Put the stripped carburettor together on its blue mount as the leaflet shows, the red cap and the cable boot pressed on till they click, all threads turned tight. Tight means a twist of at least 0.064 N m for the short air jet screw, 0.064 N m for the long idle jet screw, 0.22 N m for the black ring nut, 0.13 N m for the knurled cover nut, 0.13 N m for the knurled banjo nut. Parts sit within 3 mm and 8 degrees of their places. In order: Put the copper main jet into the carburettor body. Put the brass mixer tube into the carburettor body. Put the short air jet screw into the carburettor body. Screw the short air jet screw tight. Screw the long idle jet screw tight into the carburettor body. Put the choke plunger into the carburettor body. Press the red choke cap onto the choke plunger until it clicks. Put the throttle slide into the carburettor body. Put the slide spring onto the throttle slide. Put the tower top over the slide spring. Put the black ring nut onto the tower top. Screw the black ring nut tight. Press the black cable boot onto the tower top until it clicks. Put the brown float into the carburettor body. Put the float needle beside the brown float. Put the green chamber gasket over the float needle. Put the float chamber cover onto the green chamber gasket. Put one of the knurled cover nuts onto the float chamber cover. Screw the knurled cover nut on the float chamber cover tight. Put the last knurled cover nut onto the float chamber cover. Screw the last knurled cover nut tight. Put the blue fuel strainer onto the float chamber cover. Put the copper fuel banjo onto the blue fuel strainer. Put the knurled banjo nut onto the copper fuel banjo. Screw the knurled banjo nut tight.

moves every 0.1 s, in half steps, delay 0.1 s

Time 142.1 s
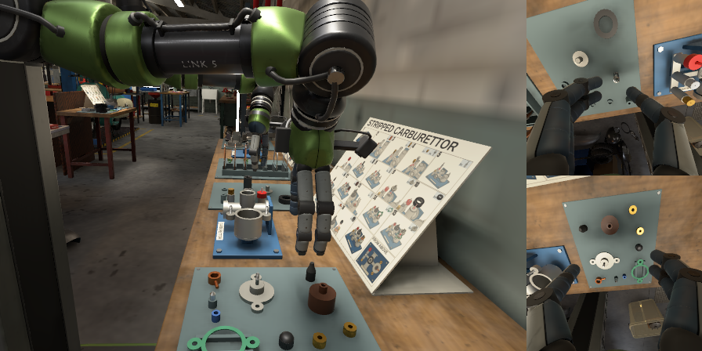C517 R516549348500600500506500400099t500441645i512557647m488557647e432488346 L498557467501600499478499402033t500526645i512475647m488475646e419488462

L472538569
L474542539
L477538519
L484526505
hold
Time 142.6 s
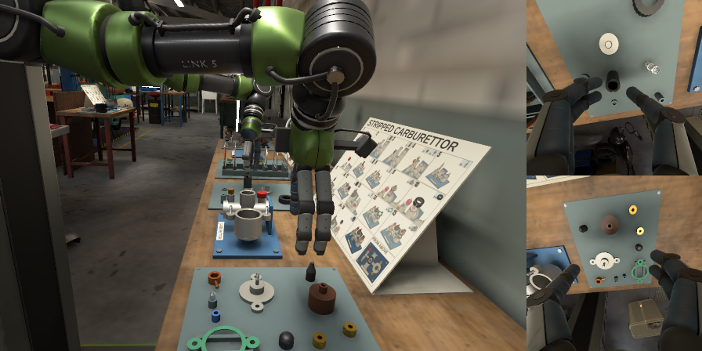C517 R516548348500600500506500400099t500441645i512557647m488557647e432488346 L493566479500600499478499402034t500526645i512475647m488475646e419488464

hold
hold
L498510500
L498522498
L498528498
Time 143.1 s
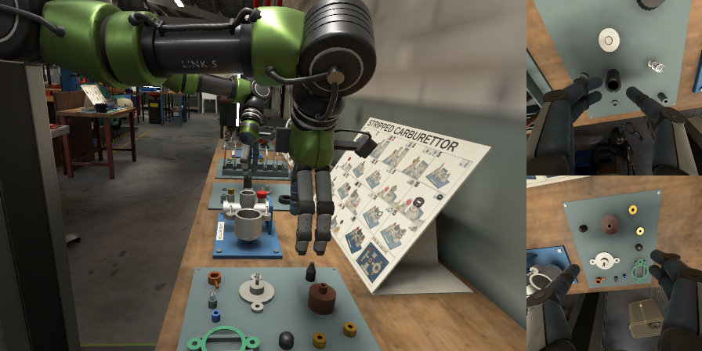C517 R516549348500600500506500400099t500441645i512557647m488557647e432488346 L492568479500600500478500402034t500526645i512475647m488475646e419488464

L498524498
L498516500
hold
hold
L498498500t500496500i500505500m500504500
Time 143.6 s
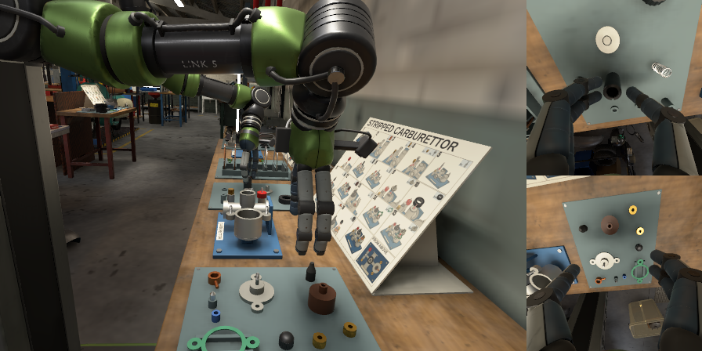C517 R516548348500600500506500400099t500441645i512557647m488557647e432488346 L492572479500600500478500402034t500526645i512475647m488475646e420488464

Lt500495500i500506500m500505500
Lt500495500i500506500
Lt500495500i500506500m500505500
Lt500495500i500506500m500505500
Lt500495500i500506499m500505500
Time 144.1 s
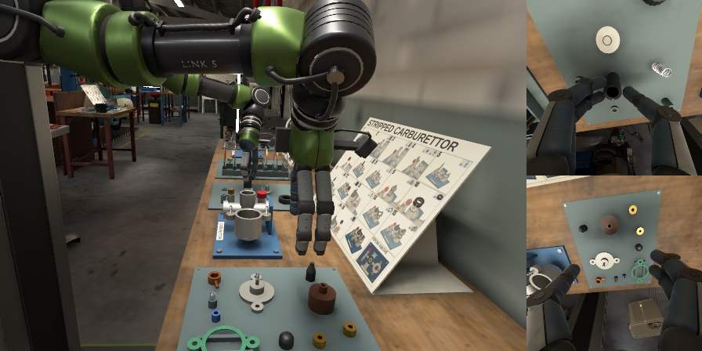C517 R516549348500600500506500400099t500441645i512557647m488557647e432488346 L492572479500600500478500402021t500519645i512482647m488481647e420488464

Lt500499500i500502499m500501500
Lt500496498i500504498m500503499
Lt500492497i500507498m500505498
Lt500491496i500508497m500506497
L498498500m500506498
L498490500m500506498
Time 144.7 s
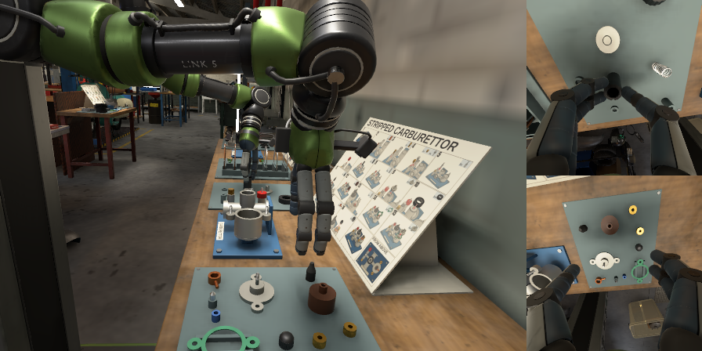C517 R516549348500600500506500400099t500441645i512557647m488557647e432488346 L492572479500600500478500402017t500518645i512484647m488482646e420488464

L498480500
L498472500t500492498m500507498
L498468500
L500476500
hold
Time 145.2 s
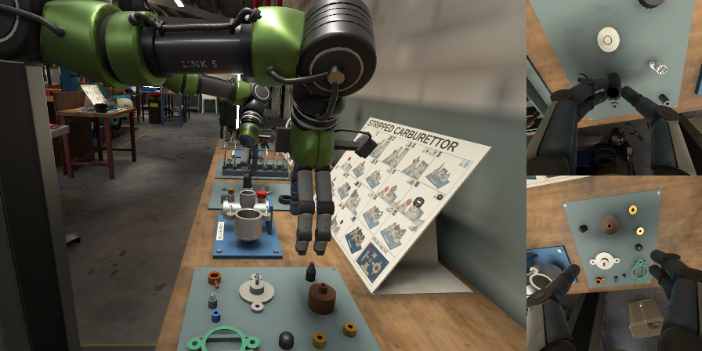C517 R516548348500600500506500400099t500441645i512557647m488557647e432488346 L492567479500600500478500402017t500518645i512484647m488483646e419488463

hold
hold
L498498500
L498494498
L497482482500498500500
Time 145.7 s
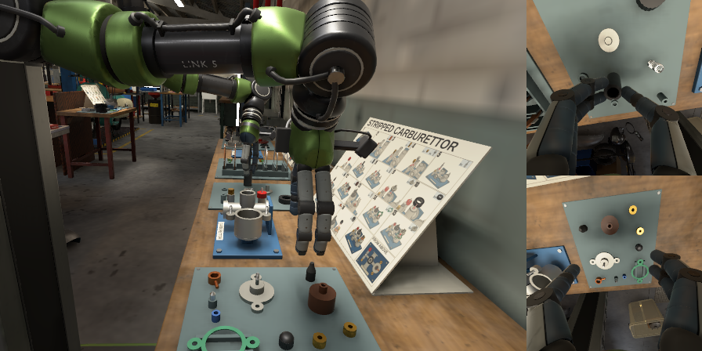C517 R516549348500600500506500400099t500441645i512557647m488557647e432488346 L492566479500600500478500402017t500518645i512484647m488483646e419488463

L498466460500496500500
L500458424500494500500
L499456394500494500500
L501456372500492500500
L501456362500490500500
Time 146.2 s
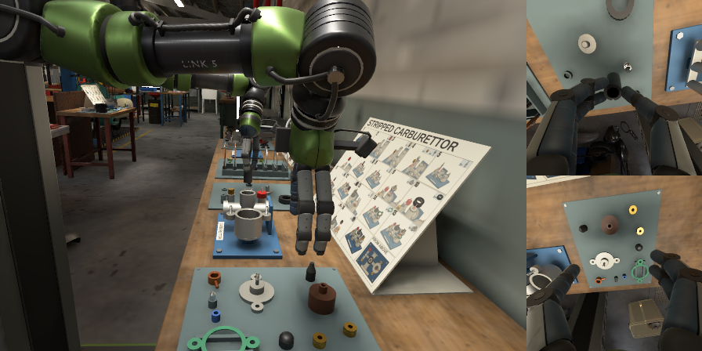C517 R516548348500600500506500400099t500441645i512557647m488557647e432488346 L493558461500600501482501402017t500518645i512484647m488483646e412489460

L501458356498490500500
L501458356498490498500
L499460358498490498500
L499460362498490498500
L501468374496492500500
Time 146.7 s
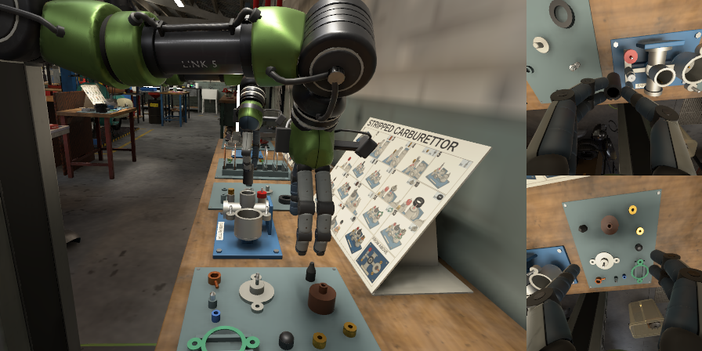C517 R516549348500600500506500400099t500441645i512557647m488557647e432488346 L494549429500600501490501401017t500518645i512484647m488483646e410489459

L502476392496494500500
L500492426
L500506458498496498500
L499510484
hold
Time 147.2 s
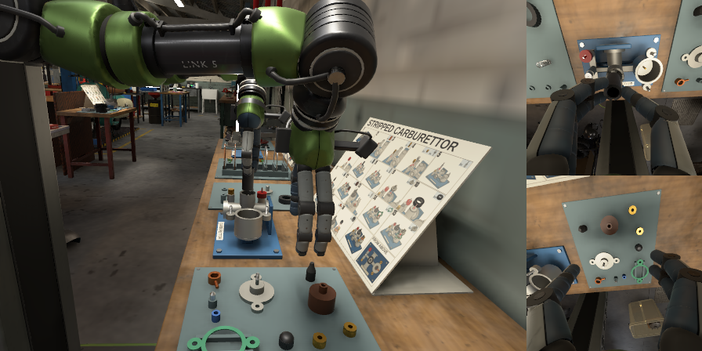C517 R516549348500600500506500400099t500441645i512557647m488557647e432488346 L494547413501600500494500400017t500518645i512484647m488483646e413489458

L498500500
hold
hold
L498502500
L498506500500498500500
L498508500
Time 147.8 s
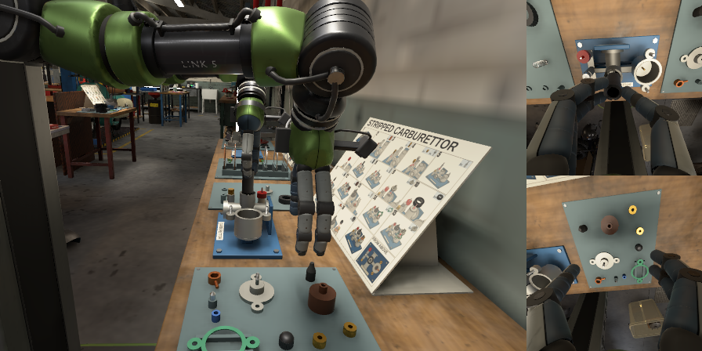C517 R516549348500600500506500400099t500441645i512557647m488557647e432488346 L494548412501600500494500400017t500518645i512484647m488483646e413489458

L498508502
L498506502
hold
hold
L498498500
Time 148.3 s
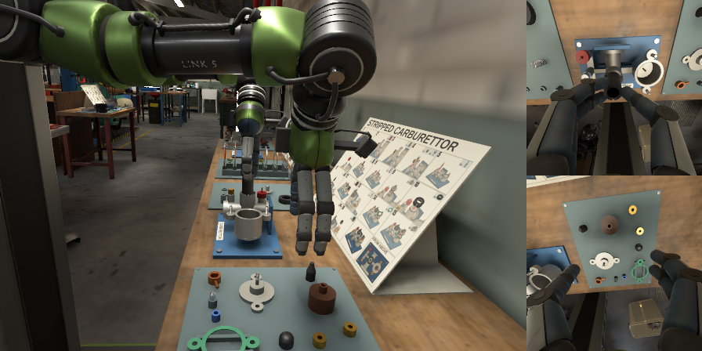C517 R516549348500600500506500400099t500441645i512557647m488557647e432488346 L494549412501600500495500400017t500518645i512484647m488483646e413489458

hold
hold
L498506500
L498512502
L498512502
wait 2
